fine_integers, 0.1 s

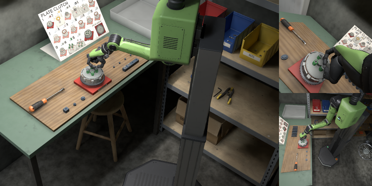R 459 -234 968, 0 0 -100, 97 -24 0, 0, tips 13 35 107, 25 52 108, 7 45 70, -10 42 62. Base. Camera -66 1304 2317, 13 -71 -69, -98 -21 4
45908,-23441,96794,24720,19377,50,0,1287,3546,10701,2496,5245,10843,659,4462,6963,-1026,4154,6234,0,0,0

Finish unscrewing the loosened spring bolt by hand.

45893,-23458,96679,24724,19355,24,20,881,3498,10648,2693,5501,10787,652,4471,6898,-1024,4152,6199,-2,1,1
